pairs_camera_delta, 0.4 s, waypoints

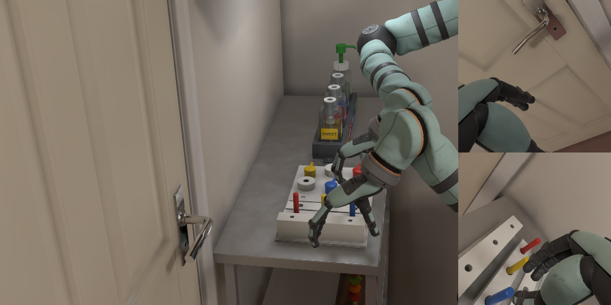R 256 62 1469, 2 89 45, -97 -9 22, 22, tips 12 22 104, 20 57 105, 5 57 105. L 188 134 1151, 8 90 43, 99 -11 6, 81, tips 13 10 103, 18 -89 104, 3 -89 105. Base. Camera 828, -7 -90 -44

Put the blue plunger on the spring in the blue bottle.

R: position x=+2 y=+35 z=+19 grip=-1 thumb thumb_x=+0 thumb_y=+0 thumb_z=+0 index index_x=+0 index_y=+0 index_z=-1 middle middle_x=+0 middle_y=+0 middle_z=+0 | L: position x=+0 y=+0 z=+0 rotation rx=-0.1 ry=+0.0 rz=+0.0
